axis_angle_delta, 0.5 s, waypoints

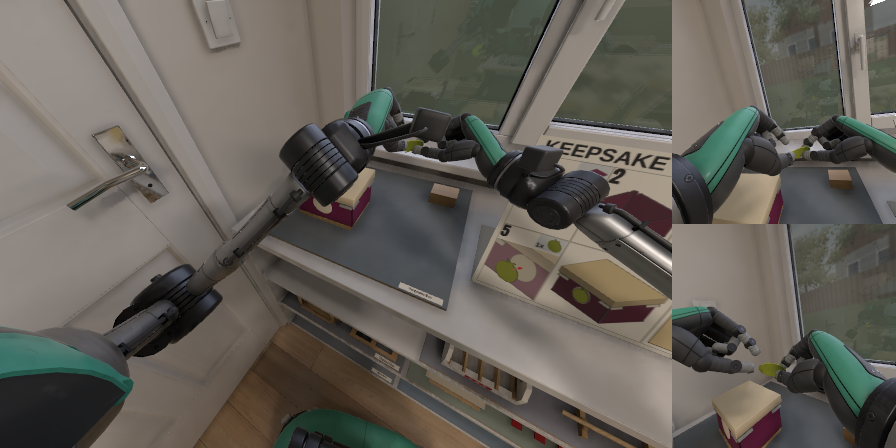R 595 0 248, 26 88 -41, 80 4 60, 0, tips 15 42 124, 17 53 125, 6 45 63, -10 42 56, -22 42 51. L 563 36 281, 64 -40 -65, -76 -22 -62, 5, tips 15 -32 125, 16 -61 125, 6 -44 75, -10 -40 66, -21 -39 60. Base. Camera 177 26 458, 65 24 -72, 28 -96 -6

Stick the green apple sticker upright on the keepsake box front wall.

right position: 0.0 0.0 0.0; thumb: 0.2 1.0 -0.4; index: 0.2 -1.0 -0.4; middle: 0.0 0.0 0.0; ring: 0.0 0.0 0.0; little: 0.0 0.0 0.0
left position: 0.0 -0.2 0.0; rotation: 0.81 0.21 0.54 4.0; gripper: 0.5; index: 0.0 0.0 0.0; middle: 0.0 0.0 0.0; ring: 0.0 -0.1 -0.1; little: 0.0 0.0 0.0
base: 0.0 0.0 0.0
